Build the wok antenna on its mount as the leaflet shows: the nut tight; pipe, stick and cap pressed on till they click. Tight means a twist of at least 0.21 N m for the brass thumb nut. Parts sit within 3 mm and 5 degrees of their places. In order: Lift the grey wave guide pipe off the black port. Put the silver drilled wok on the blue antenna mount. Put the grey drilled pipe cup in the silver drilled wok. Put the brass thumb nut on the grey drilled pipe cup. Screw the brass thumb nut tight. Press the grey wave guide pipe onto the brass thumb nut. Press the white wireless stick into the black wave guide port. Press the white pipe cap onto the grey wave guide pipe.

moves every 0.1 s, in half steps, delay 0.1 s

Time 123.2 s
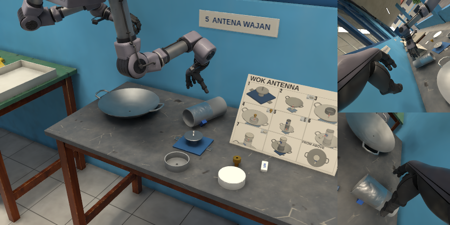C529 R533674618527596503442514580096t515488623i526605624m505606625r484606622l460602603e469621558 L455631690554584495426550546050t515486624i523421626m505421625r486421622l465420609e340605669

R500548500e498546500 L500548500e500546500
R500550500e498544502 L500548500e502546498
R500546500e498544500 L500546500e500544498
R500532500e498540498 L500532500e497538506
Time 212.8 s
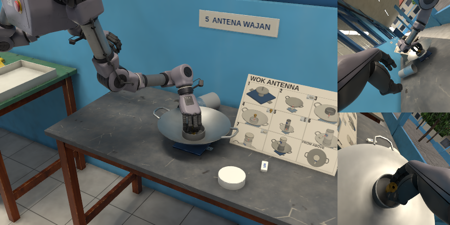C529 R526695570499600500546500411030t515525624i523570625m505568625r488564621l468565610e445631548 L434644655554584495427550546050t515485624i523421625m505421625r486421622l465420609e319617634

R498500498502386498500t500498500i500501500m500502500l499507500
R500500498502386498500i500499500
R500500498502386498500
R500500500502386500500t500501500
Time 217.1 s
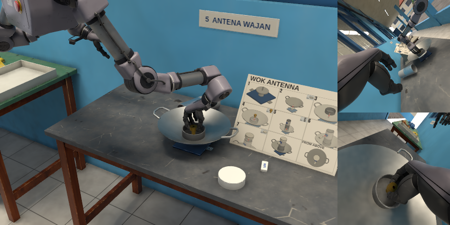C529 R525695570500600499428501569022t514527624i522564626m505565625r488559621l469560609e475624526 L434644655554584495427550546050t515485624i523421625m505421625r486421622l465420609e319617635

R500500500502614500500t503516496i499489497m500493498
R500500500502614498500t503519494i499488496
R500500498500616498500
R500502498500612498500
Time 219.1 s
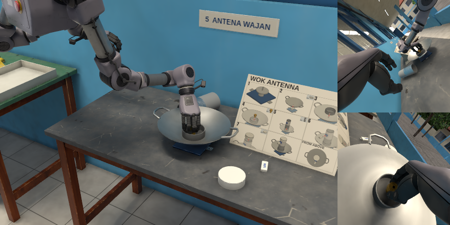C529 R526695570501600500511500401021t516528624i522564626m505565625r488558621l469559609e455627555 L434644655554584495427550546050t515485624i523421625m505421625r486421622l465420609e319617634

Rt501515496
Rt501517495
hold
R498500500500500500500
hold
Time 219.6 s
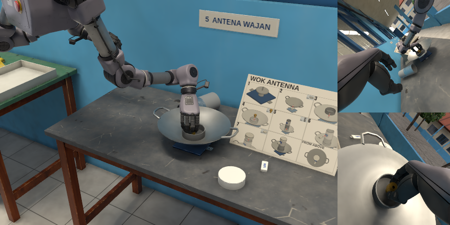C529 R526695570500600499506499400021t516528624i522564626m505564625r488558621l469559609e457627556 L434644655554584495427550546050t515485624i523421625m505421625r486421622l465420609e319617634

R498500500
hold
Rt501515496i499489497m500494498
R498500500500496500500t500506498i500496499m500497499
R496500500502494500500t500499500i500501500m500501500
R496500500502492500500r500501500l500501500
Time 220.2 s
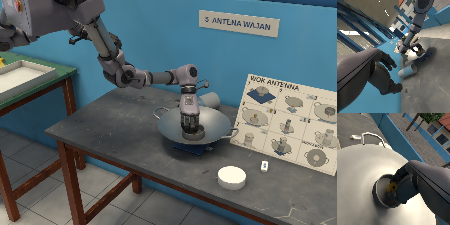C529 R526695570501600499507499400023t516526624i522565626m505565625r488558621l469559609e456627555 L434644655554584495427550546050t515485624i523421625m505421625r486421622l465420609e319617634

R498502502500488502500i500501500m500501500r500502500
R498502502500478502500t499500500i500501500m500501500l500502500
R498500500500464500500t500498500i500502500m500503500r500503500l499503500
R498500500500436500500t500494500i501506500m500506500r499507500l498508500
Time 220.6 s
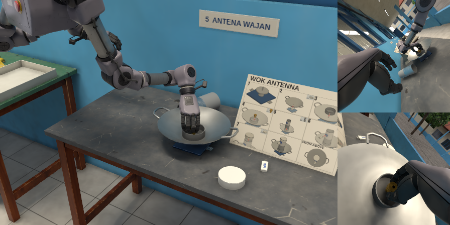C529 R525695570500600500522500402027t515525625i522567626m505566625r488560621l469561609e452628554 L434644655554584495427550546050t515485624i523421625m505421625r486421622l465420609e319617634

R500502500500408500500t500495500i501507499r499511500l498509500
R500502498500388500500t500497500i500504500r499510500l498510500
R500500498502384498500t499500500i500501500
R500498498502382498500i500499500
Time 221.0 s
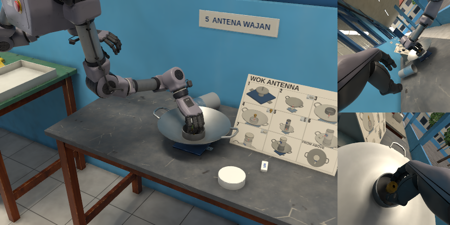C529 R525696570499600499580501440037t515521625i523573626m505572625r487571621l467572609e438633542 L434644655554584495427550546050t515485624i523421625m505421625r486421622l465420609e319617635

R500498498502384498500
R502498498502384498500t500501500
R502498500502386498500
R502498500502386498500
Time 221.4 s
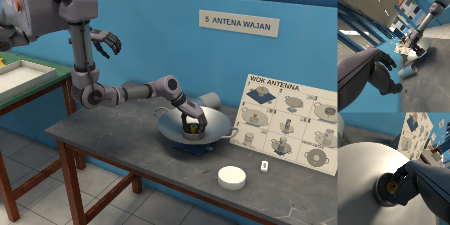C529 R525696570499600499599501517035t515522625i523572625m505572625r487572621l467573609e433634525 L434644655554584495427550546050t515485624i523421625m505421625r486421622l465420609e319617635

R502498500502386500500
R502498500502384500500
R504496500504386500500
R502496500504384500500
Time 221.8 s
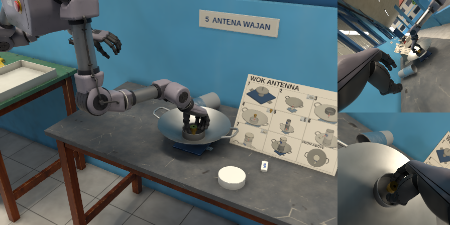C529 R525696570500600498557501582035t515522625i523572625m505572625r487572621l467573609e444631510 L434644655554584495427550546050t515485624i523421625m505421625r486421622l465420609e319617634

R502496500502384502500
R502496502502386502500
R502496502502386502500
R502496502502384502500
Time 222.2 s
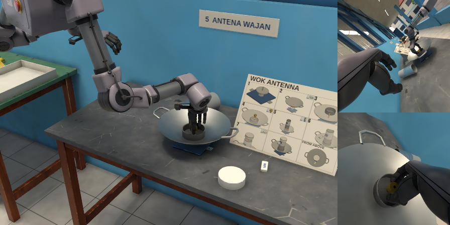C529 R525696570502600499480501598035t515522625i523572625m505572625r487572621l467573609e463628511 L434644655554584495427550546050t515485624i523421625m505421625r486421622l465420609e319617634

R502498502502384504500
R502498502500386504500
R500496502500388502500
R500496502500408502500
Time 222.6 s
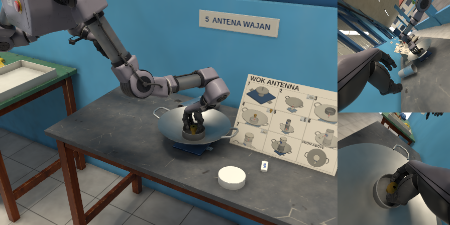C529 R525696570501600500416501554035t515522625i523572625m505572625r487572621l467573609e477623531 L434644655554584495427550546050t515485624i523421625m505421625r486421622l465420609e319617634

R500496502498432502500
R500498500498462502500
hold
hold
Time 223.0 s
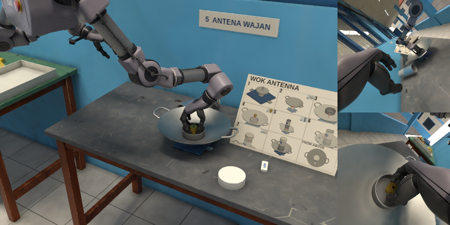C529 R525695570500600501403500524035t515522625i523572625m505572625r487572621l467573609e481620541 L434644655554584495427550546050t515485624i523421625m505421625r486421622l465420609e319617634

hold
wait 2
Rt500503500i500497500m500497500r500498500l501497500
R500500500498502500500t500506500i500495500m500495500r500495500l501495500
Rm500495500l501495500
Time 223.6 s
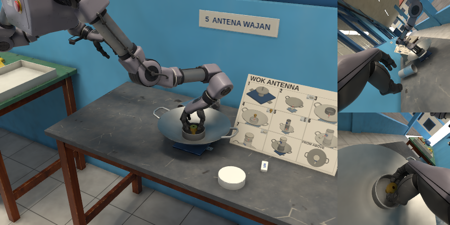C529 R525695570500600500403500525030t515524625i522570625m505569625r487570621l467570609e481620541 L434644655554584495427550546050t515485624i523421625m505421625r486421622l465420609e319617634

R500500500500502500500t500505500i500495500m500495500r500495500l501495500
R500500500t500499500i500495500m500495500r500495500l501496500
R500500500500504500500i500495500m500495500r500495500l501495500
R500500500500506500500i500500499m500495500r500495500l501496500
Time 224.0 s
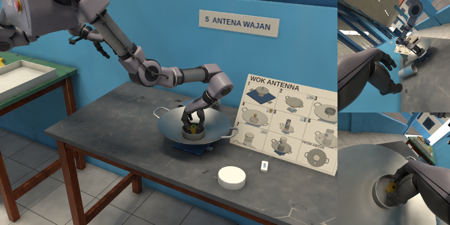C529 R525695570500600500404500526025t515525625i522565626m505564626r488564621l468565609e481620540 L434644655554584495427550546050t515485624i523421625m505421625r486421622l465420609e319617634

R500500500500512500500t502522494i499491497m500496498r500495500l501495500
R502500500500524500500t505541483i499482493m500492496
R500500498500540500500t505543480i498479492m500491495
R498500500500564500500t506538482
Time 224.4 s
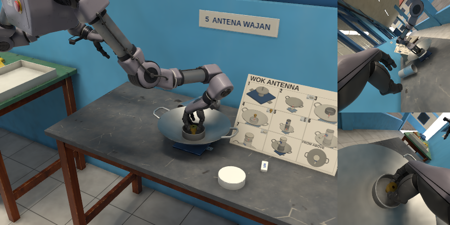C529 R526695570500600499409500542020t513529624i522565625m505564625r488559621l469560609e480622536 L434644655554584495427550546050t515485624i523421625m505421625r486421622l465420609e319617634

R498500500500586500500t508541479i498476490m500488494
R498500502502596500500t510544476i498474489m500486494
R498500502502600498500t510546474i498473488m500485493
R498500502502600498500t511546474
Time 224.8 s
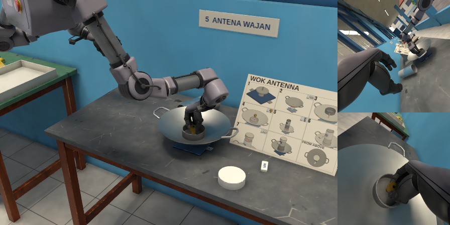C529 R526695570500600499452501588019t512530624i522565625m505564625r488559621l469560609e470626518 L434644654554584495427550546050t515485624i523421625m505421625r486421622l465420609e319617635

R498500502502598498500
R498500502500598498500
R498500502500600498500
R498500502500602498500
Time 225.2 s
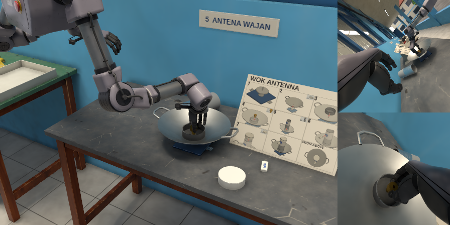C529 R525695570500600499519501598019t512530624i522565625m505564625r488559621l469560609e455629508 L434644655554584495427550546050t515485624i523421625m505421625r486421622l465420609e319617634

R500500502500600498500
R500500502500598498500
R500500502500594498500t512545474i498472488
R500500500498578498500
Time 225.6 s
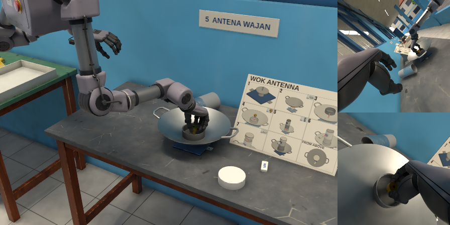C529 R525695570499600500577500564019t512530624i522565625m505564625r488559621l469560609e439632514 L434644655554584495427550546050t515485624i523421625m505421625r486421622l465420609e319617634

R500498500498558498500
R500498502498530498500
hold
R502500500498502500500t513545474m500484493
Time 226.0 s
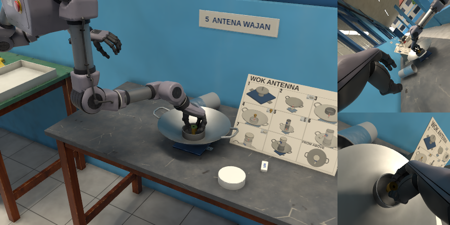C529 R525695570501600500591499542019t512531623i522565625m505564625r488559621l469560609e434633519 L434644655554584495427550546050t515485624i523421625m505421625r486421622l465420609e319617634

hold
hold
R500498502500512500500
R500500502500524500500
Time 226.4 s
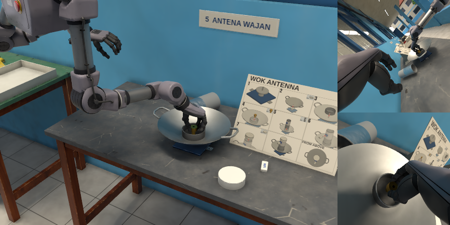C529 R525695570500600500592500539019t515530624i522565625m505564625r488559621l469560609e434633520 L434644654554584495427550546050t515485624i523421625m505421625r486421622l465420609e319617634

R500500502500530500500
R500500502500532500500
R500500502500532500500
R500500502500532500500
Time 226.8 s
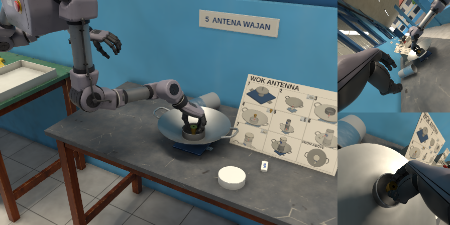C529 R525695570501600500598499519019t514530624i522565625m505564625r488559621l469560609e432633524 L434644655554584495427550546050t515485624i523421625m505421625r486421622l465420609e319617634

R500500502498532502500
R502500502498532502500
R502500500500532500500
R500500500500530500500
